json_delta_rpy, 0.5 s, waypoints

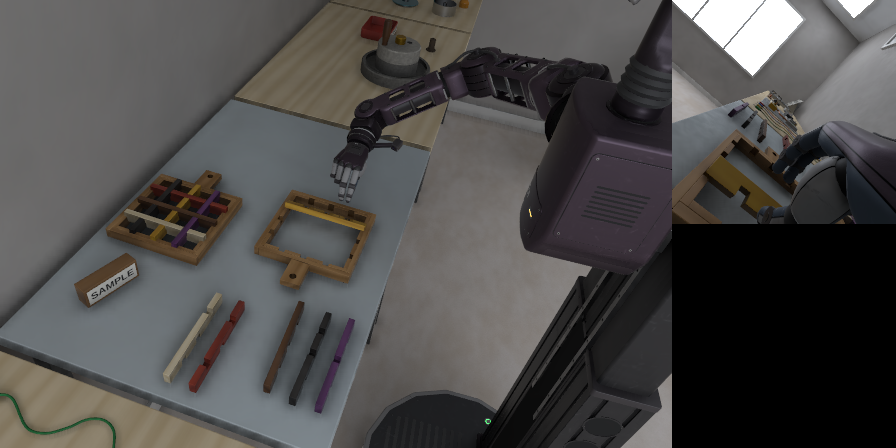R 431 -211 924, 4 51 -86, 8 86 51, 30, tips 13 18 105, 20 60 105, 5 61 105, -8 34 55, -18 33 50. Base. Camera 309 688 1653, 11 -73 -67, -96 -24 10

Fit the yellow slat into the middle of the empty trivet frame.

{"arm": {"position": {"x": 8.8, "y": 29.8, "z": -38.9}, "rotation": {"roll": 0.4, "pitch": -0.2, "yaw": 0.6}, "thumb": {"thumb_x": 0.4, "thumb_y": 0.2, "thumb_z": -0.5}, "index": {"index_x": -0.1, "index_y": -0.9, "index_z": 0.0}, "middle": {"middle_x": 0.0, "middle_y": -0.3, "middle_z": -0.3}, "little": {"little_x": 0.2, "little_y": 0.0, "little_z": 0.1}}}
